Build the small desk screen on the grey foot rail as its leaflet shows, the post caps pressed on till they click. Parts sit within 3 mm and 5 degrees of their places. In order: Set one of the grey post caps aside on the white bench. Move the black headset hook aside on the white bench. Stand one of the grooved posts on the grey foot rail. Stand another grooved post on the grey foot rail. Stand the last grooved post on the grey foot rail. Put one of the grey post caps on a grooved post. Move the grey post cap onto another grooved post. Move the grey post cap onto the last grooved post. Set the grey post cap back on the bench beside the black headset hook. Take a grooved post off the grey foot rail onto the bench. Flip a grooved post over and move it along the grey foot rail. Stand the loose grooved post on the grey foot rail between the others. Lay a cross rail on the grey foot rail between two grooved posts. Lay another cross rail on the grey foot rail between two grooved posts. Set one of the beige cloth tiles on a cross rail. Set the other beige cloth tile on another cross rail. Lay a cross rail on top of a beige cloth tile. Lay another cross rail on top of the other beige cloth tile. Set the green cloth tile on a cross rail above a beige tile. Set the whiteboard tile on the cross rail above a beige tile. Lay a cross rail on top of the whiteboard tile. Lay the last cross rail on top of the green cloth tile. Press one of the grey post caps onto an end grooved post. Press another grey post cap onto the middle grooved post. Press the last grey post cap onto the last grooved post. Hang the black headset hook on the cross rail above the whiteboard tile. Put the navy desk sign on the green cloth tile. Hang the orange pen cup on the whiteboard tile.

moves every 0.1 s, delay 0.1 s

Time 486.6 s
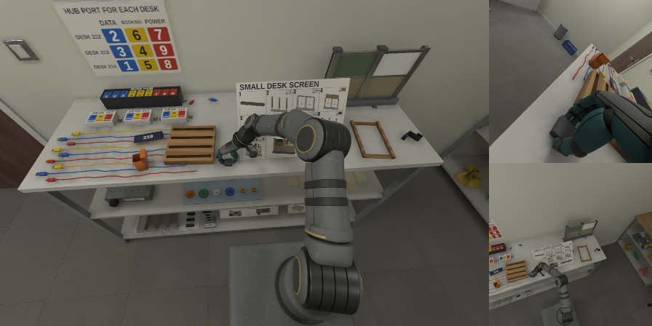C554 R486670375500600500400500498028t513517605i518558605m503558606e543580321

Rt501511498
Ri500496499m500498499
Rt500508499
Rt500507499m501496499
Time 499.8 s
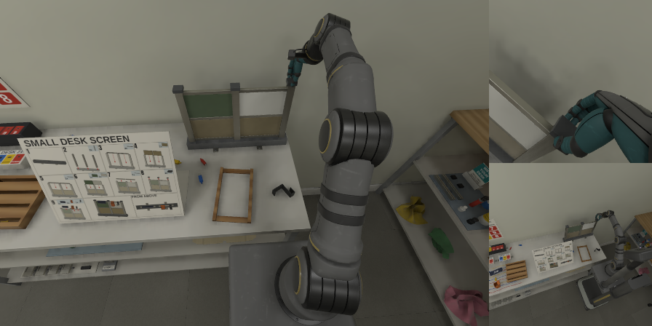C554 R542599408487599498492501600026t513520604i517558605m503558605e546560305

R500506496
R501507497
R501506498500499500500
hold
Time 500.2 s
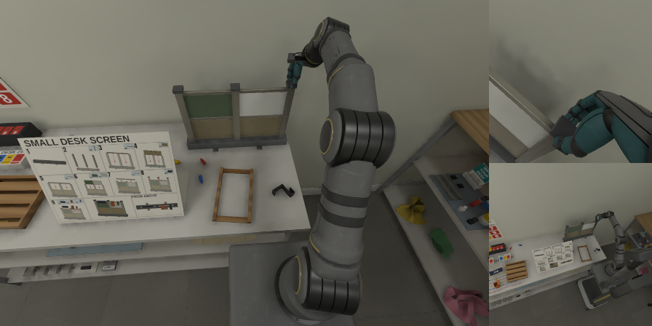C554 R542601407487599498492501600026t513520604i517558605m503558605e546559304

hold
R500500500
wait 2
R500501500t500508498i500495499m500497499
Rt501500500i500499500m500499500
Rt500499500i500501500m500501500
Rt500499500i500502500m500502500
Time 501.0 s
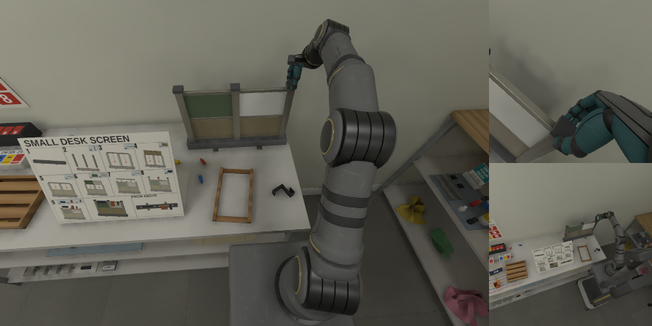C554 R542602407487599498491500600028t513518605i517559605m503558605e546559304

Rt500499500i500503500m500503500
Rt500498500i500503500m500503500
Rt500495500i500506500m500506500
Ri500504500
hold
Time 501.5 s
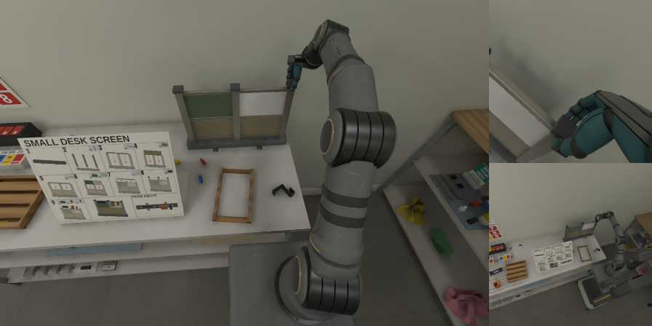C554 R542602407487599498491501600036t513515605i517564605m503564605e546559304

hold
R502493500
R503481500
R507472499501502501500t500502500i500499500
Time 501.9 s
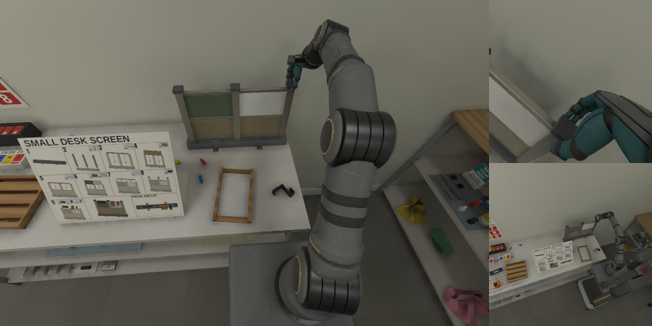C554 R542601407487599498491501600040t513513604i517565605m503566605e546559304

R511468497501506503500t500507500i500496500m500498500
R517473494501511505500t500503500i500498500
R523482491502517507500t500504500i500498500
R528495490502520508500t500509498i500494499m500496499
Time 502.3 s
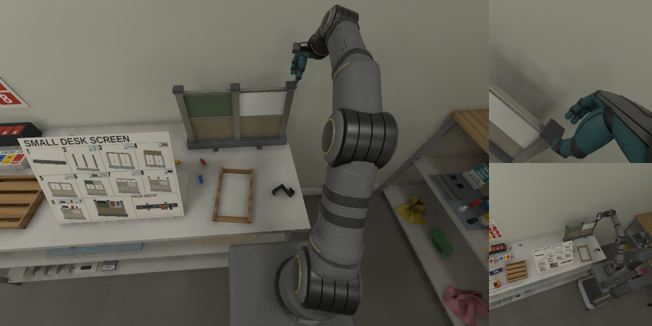C554 R545592406484599500498500600034t513517605i517563605m503565605e547558302

R531509489503523509500t500501500i500499500m500499500
R532523490503523510500t500498500m500498500
R532535491503524510500
R531546492503524509500
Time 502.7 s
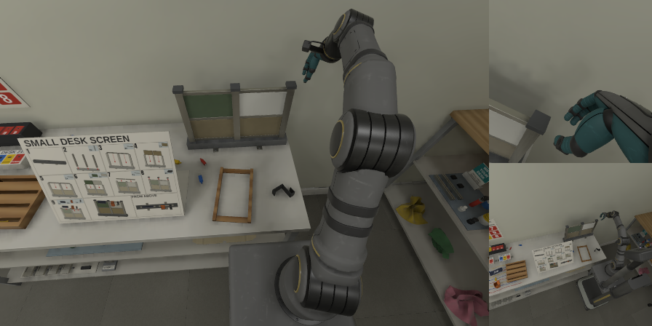C554 R553594404476597507518498598029t513520604i517561605m503563605e547555298

R530556492503524509500
R528563491503524508500
R526568490504523508500
R522570489504523508500
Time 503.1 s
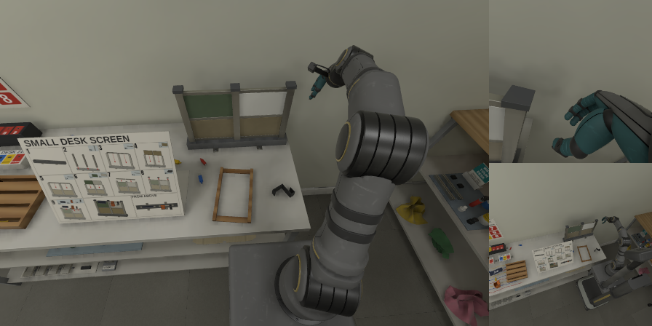C554 R563612401469593518545498589032t513517604i517562605m503562605e548553295

R519571488505522508500
R515567488505521508500
R512559488505518506500
R509544490504513505500
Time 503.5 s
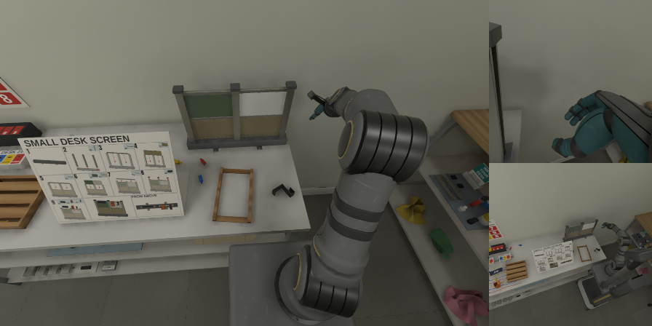C554 R568631399466590529563498578032t513517604i517562605m503562605e550554296

R505527493502508503500
R503513497501504501500
hold
R500501500
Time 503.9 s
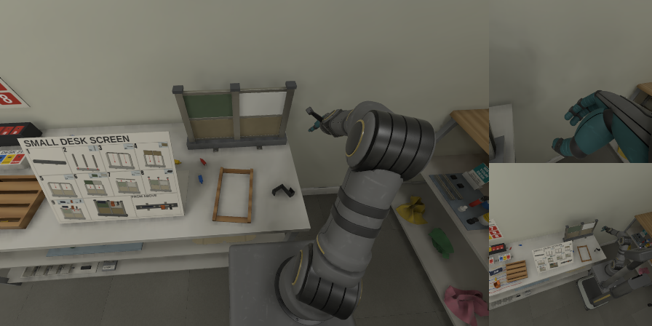C554 R570642396466587536571499570032t513517604i517562605m503562605e553556298

hold
hold
B497501500
B489505500
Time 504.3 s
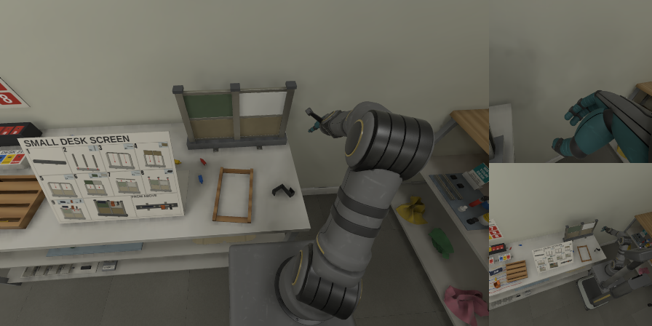C554 R570642396467587536572499570032t513517604i517562605m503562605e553556298

B477510500
B465516501
B455520501
B447524501
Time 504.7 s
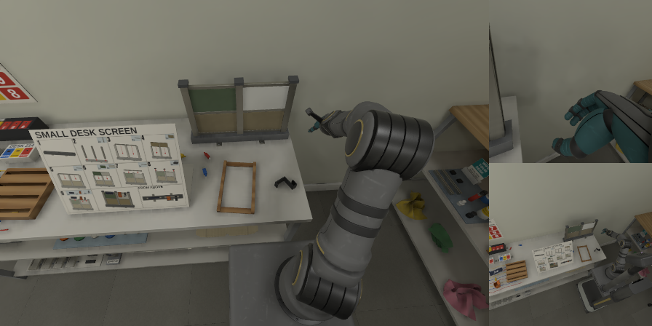C554 R570642396467587536572499570032t513517604i517562605m503562605e553556298

B442526501
B440527501
B441526501
B444525501
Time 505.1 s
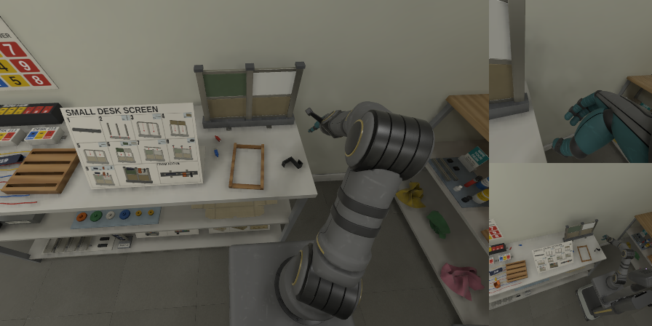C554 R570642397467587536572499570032t513517604i517562605m503562605e553556299

B450523501
B459519500
B470513500
B482508500
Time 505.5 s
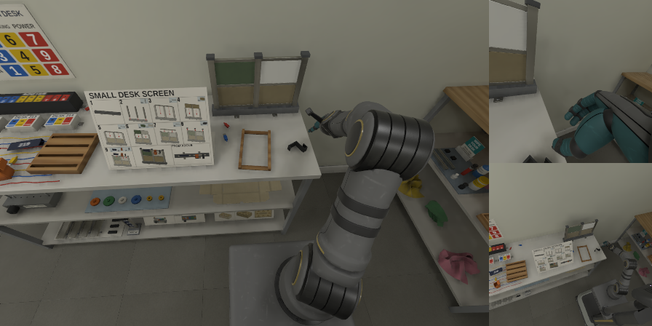C554 R570642397467587536572498570032t513517604i517562605m503562605e554556299

hold
hold
hold
hold
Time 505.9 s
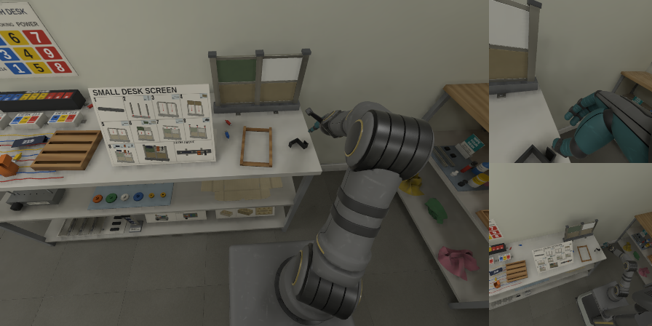C554 R570642396467587536572499570032t513517604i517562605m503562605e553556298

hold
hold
R502510498501503501500
R503521496502506503500
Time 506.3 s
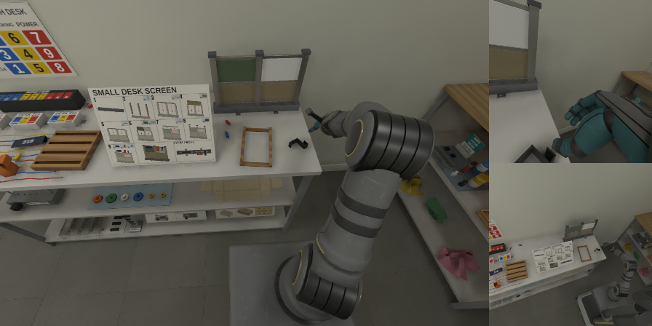C554 R570642396467587536572499570032t513517604i517562605m503562605e553556298

R504534492503510504500
R504540490504512505500
R502538490505512505500
R501532490505510504500
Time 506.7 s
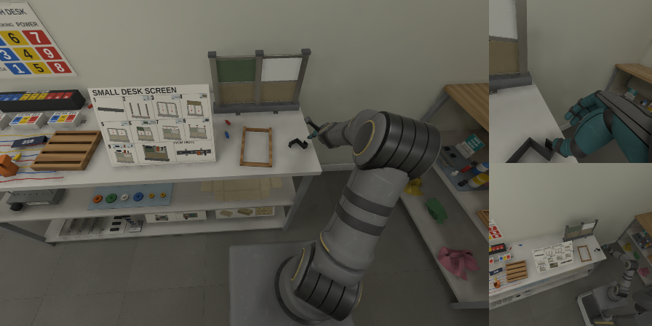C554 R571653394467584543579500561032t513517604i517562605m503562605e560560301

R500521493504507503500
hold
hold
hold
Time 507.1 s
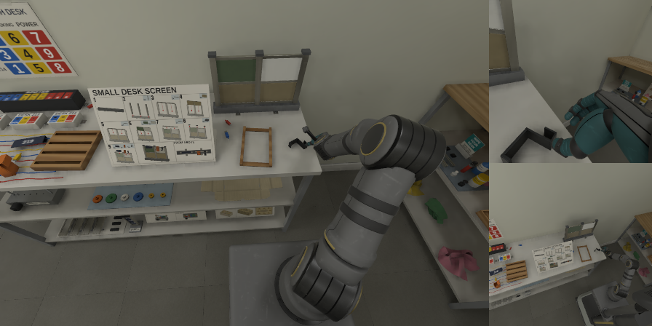C554 R571658392468582548583500556032t513517604i517562605m503562605e564563302

hold
hold
R497510505499501500500
R494518510
R491525513
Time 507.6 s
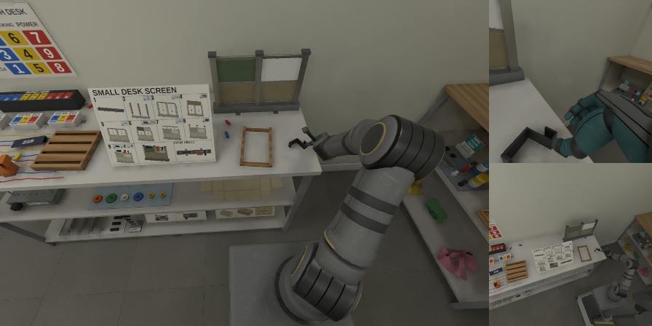C554 R571661394468582548583500555032t513517604i517562605m503562605e564564304

R491525514
R493521512
R494517510
R496511506
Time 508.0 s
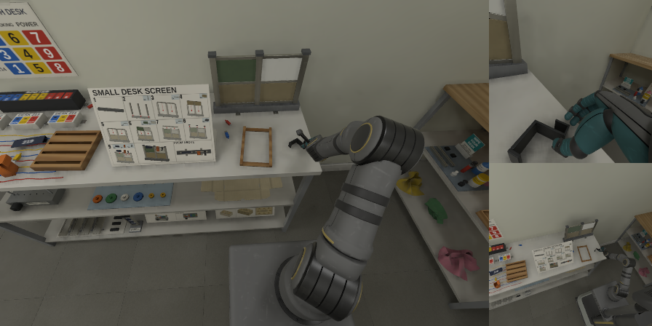C554 R568668397468582547583500555032t513517604i517562605m503562605e564570309

hold
hold
Rt500502500i500497500m500497500
Rt500504500i500495500m500495500
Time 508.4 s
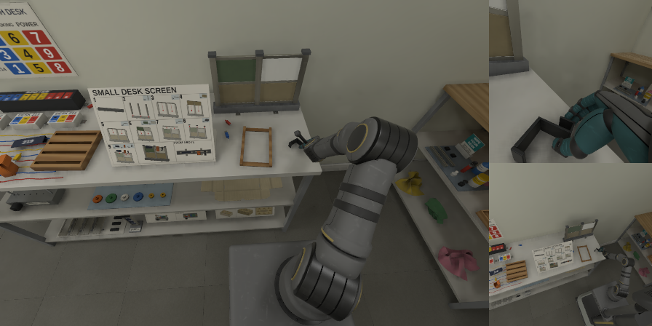C554 R568669398469582548584500555031t513517604i517561605m503562605e564571311

hold
Rt500504500i501495500m500495500
Rt500504500i501495500m500495500
Ri500495500m500495500
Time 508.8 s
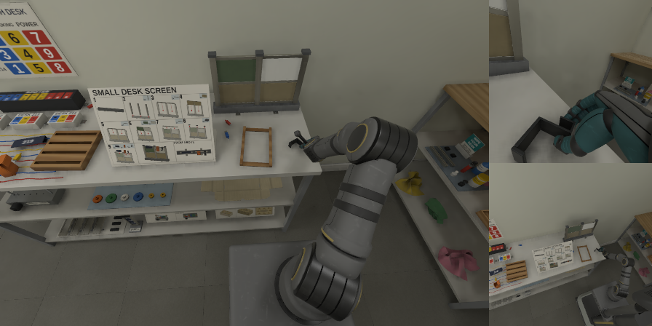C554 R568669398468582548583500555022t513521604i518556605m503556605e564571311

Rt499504500i500495500m500495500
Rt499504500i500495500m500495500
Rt499500500i500499500m500499500
Rt500505499i500497499
